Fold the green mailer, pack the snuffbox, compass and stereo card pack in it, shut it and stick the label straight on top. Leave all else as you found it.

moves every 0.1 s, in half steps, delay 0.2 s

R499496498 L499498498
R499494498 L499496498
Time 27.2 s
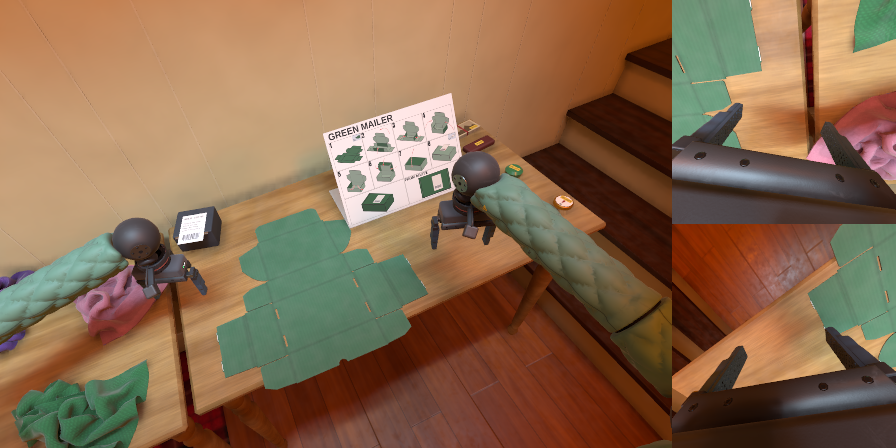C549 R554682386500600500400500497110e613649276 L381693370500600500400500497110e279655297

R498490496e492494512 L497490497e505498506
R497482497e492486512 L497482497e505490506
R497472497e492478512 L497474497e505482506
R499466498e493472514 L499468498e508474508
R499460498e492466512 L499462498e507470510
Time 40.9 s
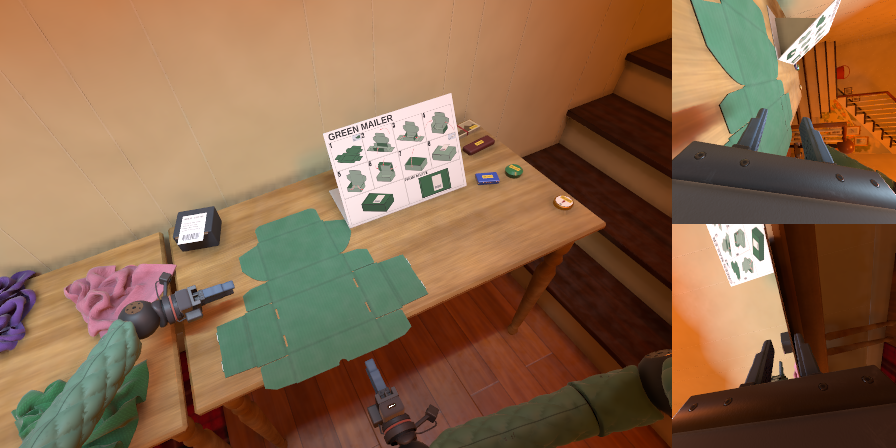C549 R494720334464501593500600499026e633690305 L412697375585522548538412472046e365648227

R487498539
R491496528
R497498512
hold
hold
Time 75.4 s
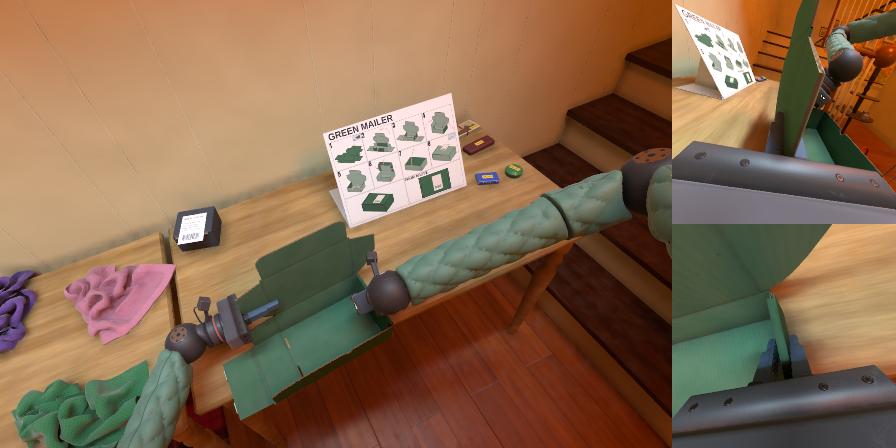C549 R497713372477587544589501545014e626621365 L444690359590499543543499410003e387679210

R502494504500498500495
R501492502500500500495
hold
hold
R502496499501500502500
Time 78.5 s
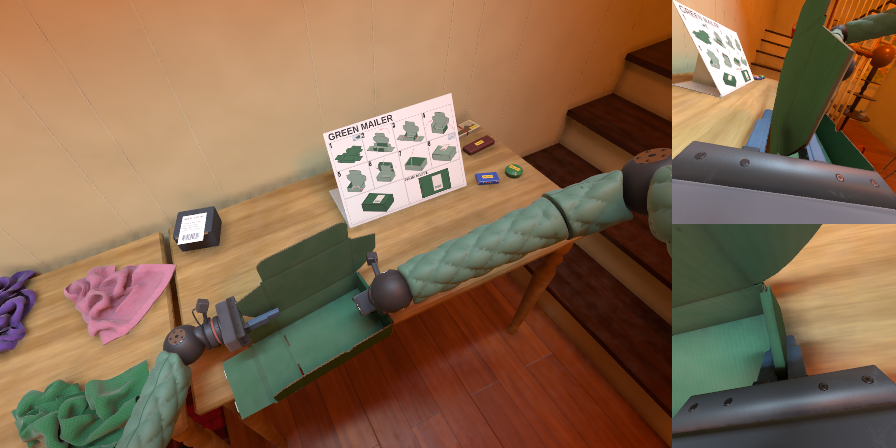C549 R497716373476587544588500548009e626622365 L441691357591500541541498409033e385678208

L424496457510502507500
L434498466524506514496
R505500496501504502500 L456504480544514524500e495494518
R507500490501508502500 L474506492560520537493
R508500488500508500500 L487506499569522542500
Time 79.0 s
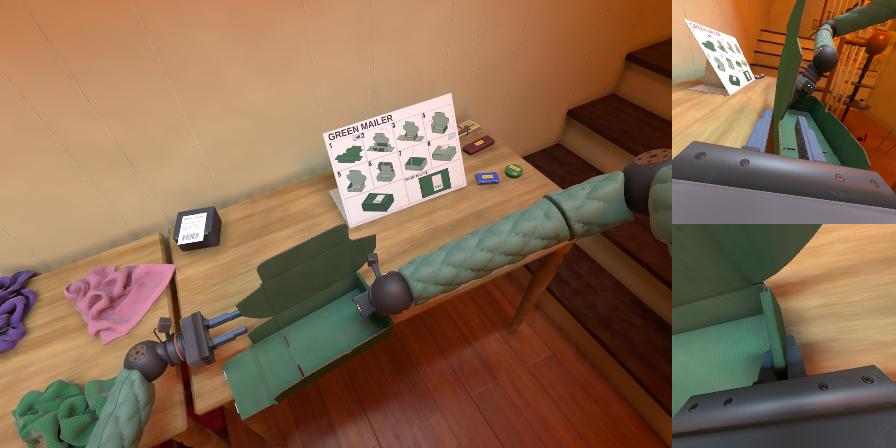C549 R498716372477587544588500547009e627622365 L423691347593503537536518409029e380674201

R510500487500508500500 L489508500574522544496
R511498486501508502500 L489508500577522545500
R510500487501508502500 L488508499577522545497
R505506491500506500500 L489508500574522544500e500494524
R503510497 L487508501574522544497
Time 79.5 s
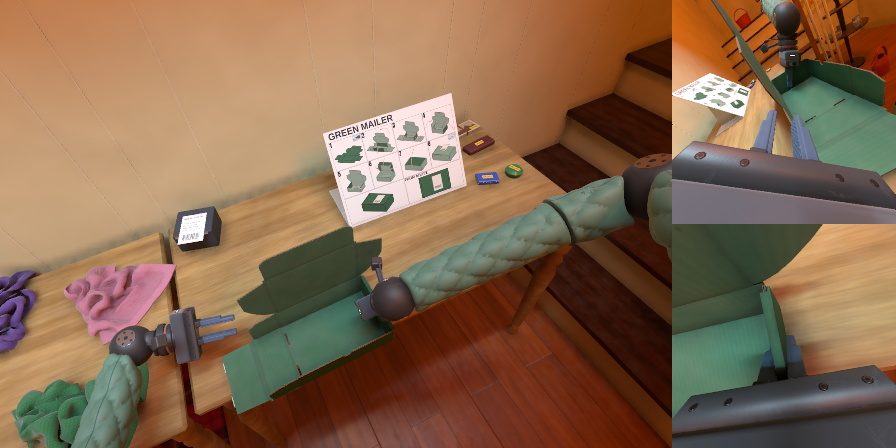C549 R499716369480587546592500540009e627624364 L419693347594520526499580440019e382675207

R502512499 L487508501576524547500
L489510500573522546496
L490510502567520542500
L493514503554514537497
L494520507533506534500
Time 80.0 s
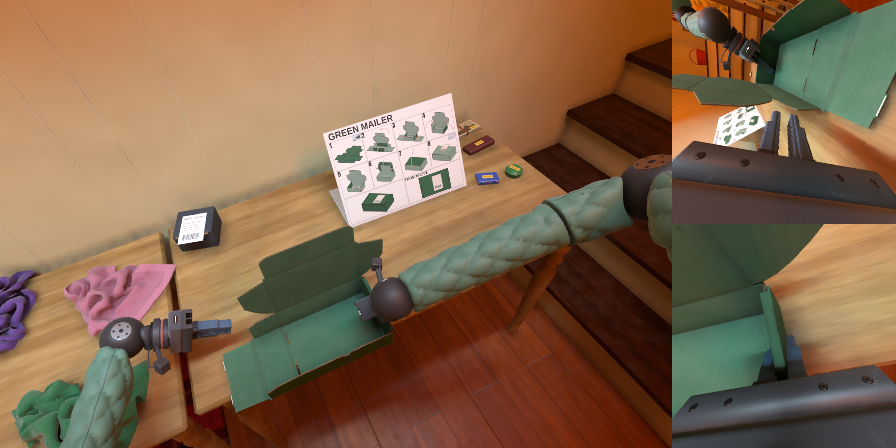C549 R499717369481588544592500539009e626624364 L416696348587541528456590505012e381674206

L499528507510496526500
L502534510483484516500
L508540512463474510492
L514544516452468506500
L521542517451470504500
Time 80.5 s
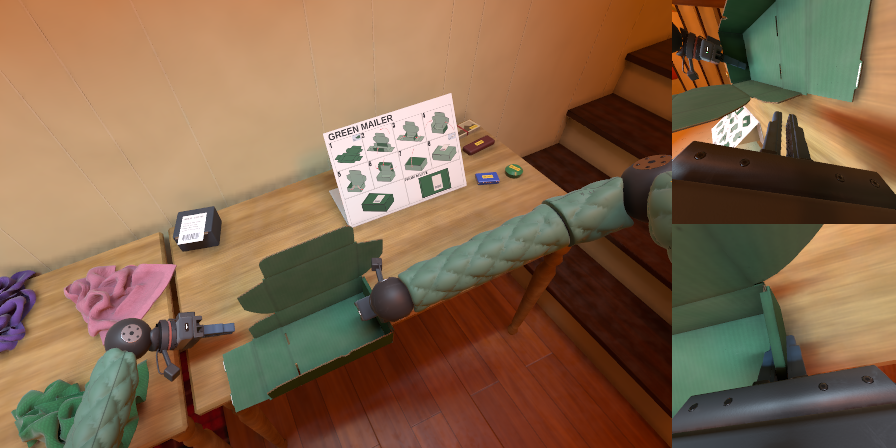C549 R499717369481588544592500539009e626624364 L415705350574558533438578502000e380672206

L540532522466480502500
L557520520486490504500
L561514499503494507500
L548506470511492515500
L544504452515488528500
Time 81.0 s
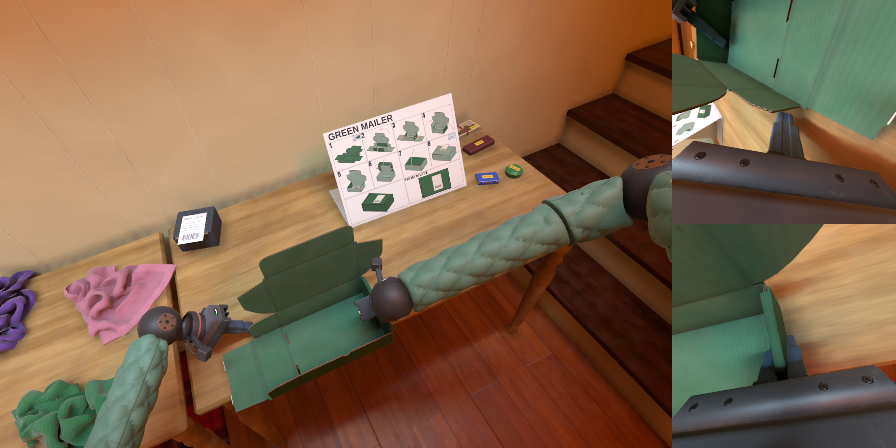C549 R499717369481588544592500539009e626624364 L426714355567568530437573474000e382674211

L545498449516486541500e479486448
L551498462516486550500e479482472
L555498476514486555500
L562498492510486557500
L566498506504486557500
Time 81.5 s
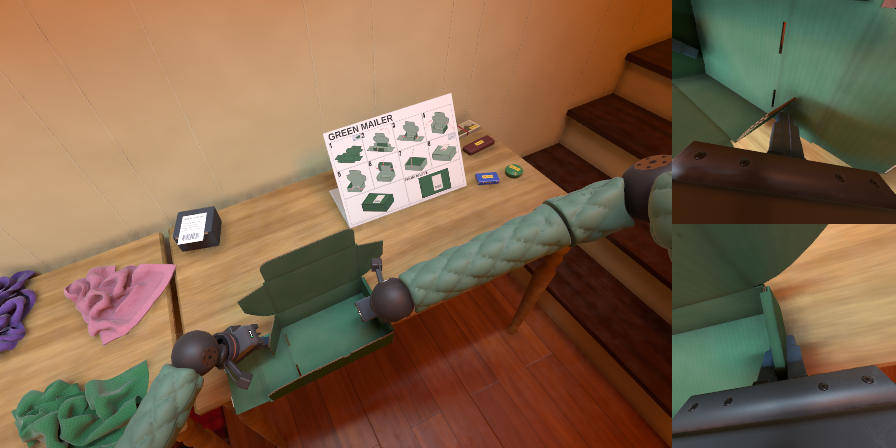C549 R499717369481588544592500540009e627624364 L440714344528583548415544472000e378672200

L562496525495486557500
L553496540486486552500
L541496547485490540500
L528496549489494525500
L513498534
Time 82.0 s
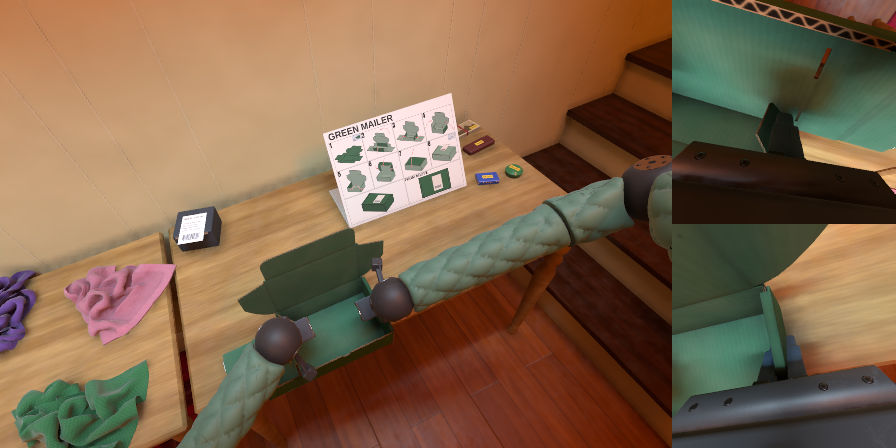C549 R499717369481588544592500539009e626624364 L453714353485589542408503461000e393681222

L504498514
hold
hold
L500488485
L499476468
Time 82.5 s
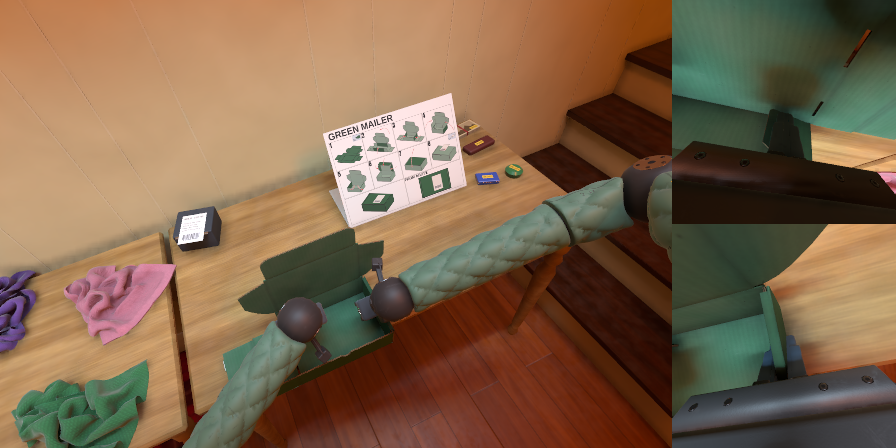C549 R500717369481588544592500539009e626625364 L454714356483590541408500461000e396682229

L497460444497500499500
L492448429490500498500e469482474
L479442418476500491500e461472482
L466442410462502484500
L469458402460502485500
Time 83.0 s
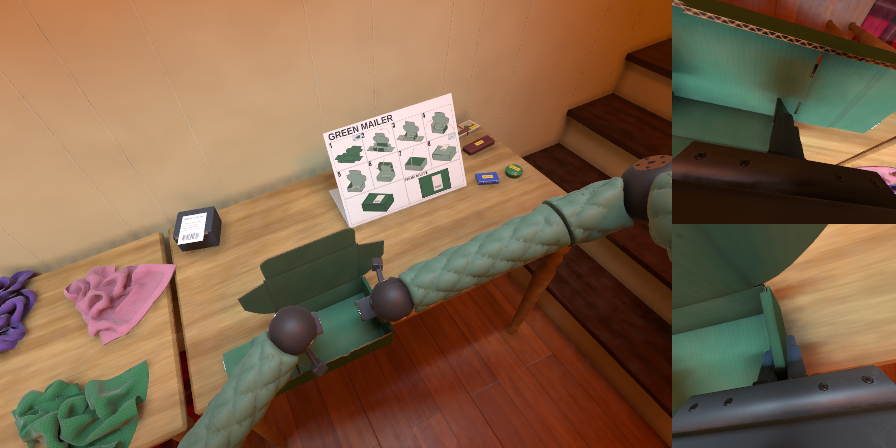C549 R500717369481588544592500539009e626625364 L452704341486593533408500461000e389678222

L479476393466500487500
L490498389474500490500
L497516394479500492500
L499540433487502495500
L496558482495506498500
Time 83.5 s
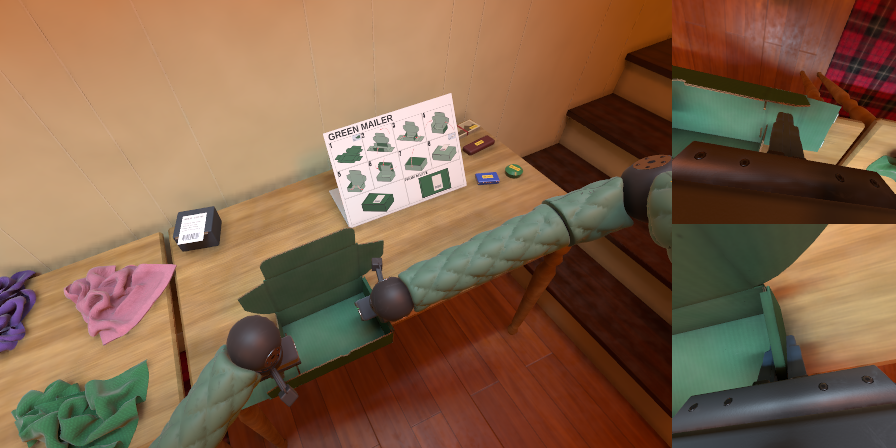C549 R500717369481588544592500539009e626625364 L447700314497600507408500462000e382674208

L486556517498526501500
L479536536499548503500
L479514542500568504500
L486504541498582505500
L495498542498592505500
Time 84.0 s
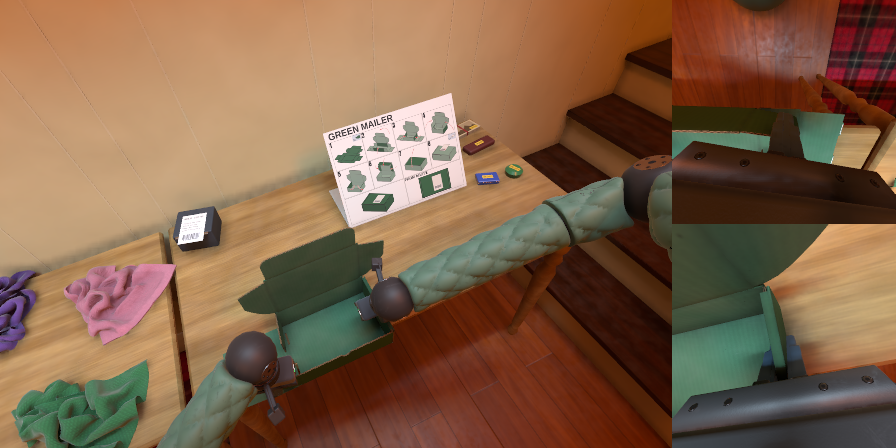C549 R500717369481588544592500539009e626624364 L444711317498600505400498493000e378671208

L503496540497594503500
L511496539497596503500
L519496538498596505500
L525496532500594504500
L530496528500596504500
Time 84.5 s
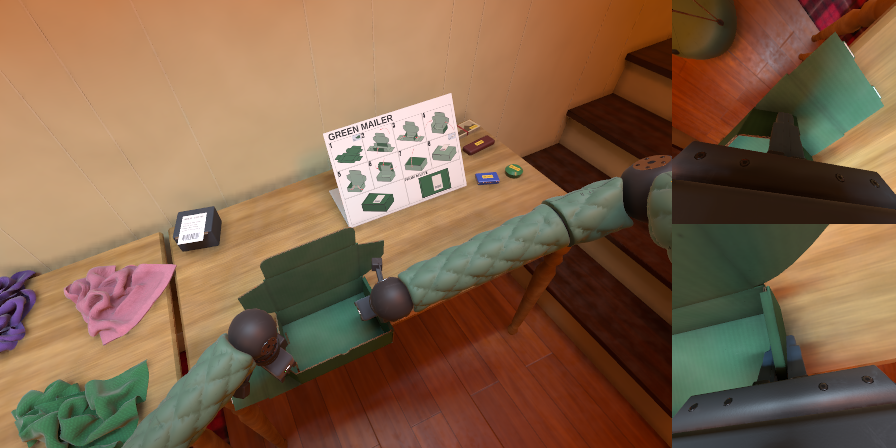C549 R500717369482588544592500538009e626624364 L444711328498600504430495571000e373661223

L536498521500596504500
L540498515498594505500
L541498508498594505500
L541498504498596505500
L540498496497592503500
